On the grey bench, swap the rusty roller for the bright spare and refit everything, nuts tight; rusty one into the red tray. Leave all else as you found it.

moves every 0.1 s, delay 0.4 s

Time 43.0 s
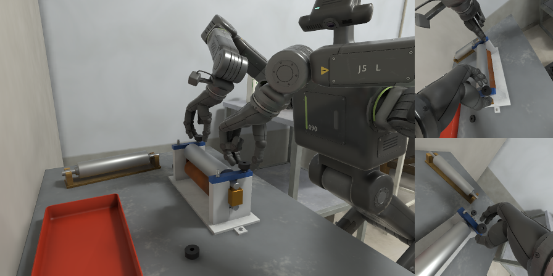C516 R498553442500600500433500574035t516521625i524571625m506572625r490540566l479539560e515479497 L523553387500600500567500426035t515479624i523429625m506429625r490460566l478461560e604500327

R500498502500469500500r500500497l501501497 L500499502500469500500r500500497
R500498502500461500500i500496499m500496499r500500497l501501497 L501497503500461500500t501491498m500503499r500500497l501500497e509462517
R500498502500459500500t501510497r500500497 L500498503500459500500t501491498i499504499r500500497
R499498502500460500500r500500497l500500498 L500498502500460500500l500500498e496477515
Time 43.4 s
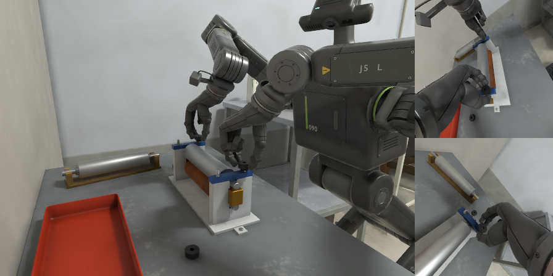C516 R498553442500600500431500573024t515528624i524567625m506567625r490540565l478539559e515479497 L524553387500600500568500427024t515472624i523433625m506433625r490460566l479461559e604500327

R499499502500459500500i499496499r500500497l500500498 L500498502500459500500i499504499m500503500r500500497l500500498e486494508
R500499501500455500500t500511497l500500498 L499498502500455500500l500500498e475500508
R500498502499451500500r500501497l500501498e500523551 L499498502499451500500t502491498i500505499m500504499r500499497l500499498
R499498502499449500500l500501498 L499497503499449500500l500499498
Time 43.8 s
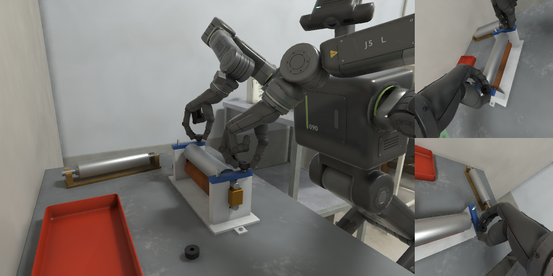C516 R498553442501600500403501525021t516529624i524565625m506566625r491540561l479540555e514479508 L524553386501600500597499474021t515471624i523435625m506436624r490460561l479461555e607486332

R499498502499449500500 L499497502499448500500t502490498r500499498
R500498501499451500500r499501499l500501499e502527535 L499498502500450500500
R499498501499453500500 L500498501499454500500r500499499l500499499
R499498500499456500500 L500498501499457500500
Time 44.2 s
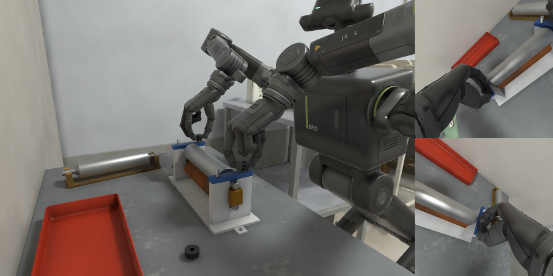C516 R498553442501600501404501471021t516529624i524565625m506565625r491540558l479541553e514486526 L524553386501600501596499529020t515470624i523435625m506436625r490460559l479460553e599483337

R499498500498471500500t499510497m500496498r500501499 L500498501500471500500
L500499501500487500500r499498499l500499500
hold
hold
